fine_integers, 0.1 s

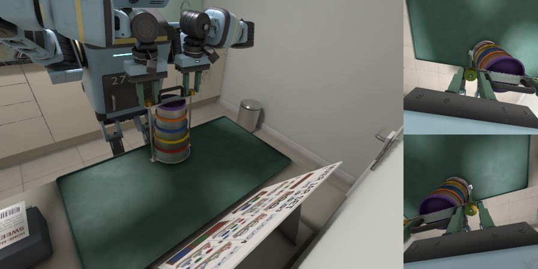R 414 -76 268, 0 -1 -100, -3 -100 1, 34. L 410 91 268, 0 0 -100, -4 -100 0, 34. Base. Camera 953 -313 572, -60 53 -59, 61 79 9
41375,-7642,26755,31327,-524,-17,3391,41038,9063,26769,-31395,608,-37,3390,0,0,0

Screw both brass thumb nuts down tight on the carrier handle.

41396,-7670,26757,30523,7070,16,3391,41040,9062,26769,-30604,-7004,-31,3390,-5,3,-1
